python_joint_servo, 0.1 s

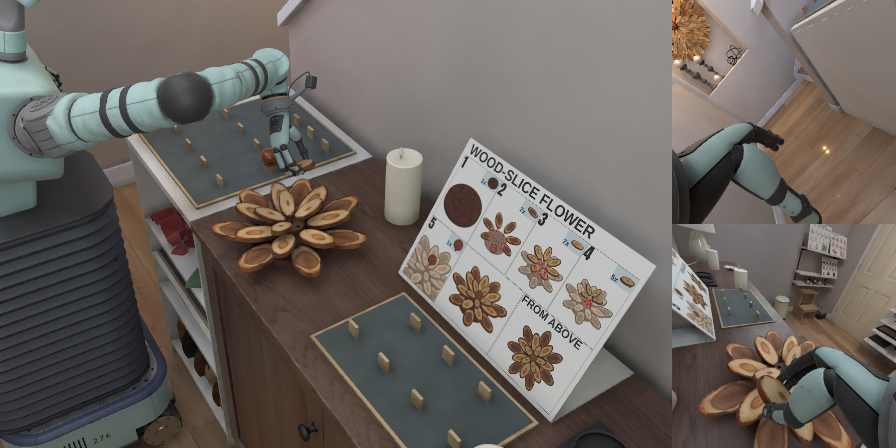R joints 119 78 -109 100 -140 130 -34, 522 -414 955, 40 -29 -87, -77 -62 -15, 25, tips 13 18 104, 18 56 105, 3 57 105. L joints -53 31 54 134 101 -68 -4, 179 491 809, 0 0 -100, -100 0 0, 81, tips 13 10 103, 18 -89 104, 3 -90 105. Torso joints 162. Base. Camera -70 -1558 1816, 40 68 -62, 86 -52 -1
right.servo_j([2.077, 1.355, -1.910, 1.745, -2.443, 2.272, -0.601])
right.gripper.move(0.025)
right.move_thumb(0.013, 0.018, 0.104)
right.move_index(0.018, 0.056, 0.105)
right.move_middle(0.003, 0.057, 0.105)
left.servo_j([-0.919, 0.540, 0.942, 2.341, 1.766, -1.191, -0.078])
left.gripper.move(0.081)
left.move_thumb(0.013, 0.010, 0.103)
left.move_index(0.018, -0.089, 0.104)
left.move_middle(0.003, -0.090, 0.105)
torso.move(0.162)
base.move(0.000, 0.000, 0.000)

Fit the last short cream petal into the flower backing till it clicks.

right.servo_j([2.073, 1.460, -1.937, 1.754, -2.461, 2.295, -0.548])
right.gripper.move(0.010)
right.move_thumb(0.016, 0.047, 0.095)
right.move_index(0.017, 0.038, 0.099)
right.move_middle(0.004, 0.047, 0.101)
left.servo_j([-0.919, 0.541, 0.942, 2.342, 1.765, -1.192, -0.076])
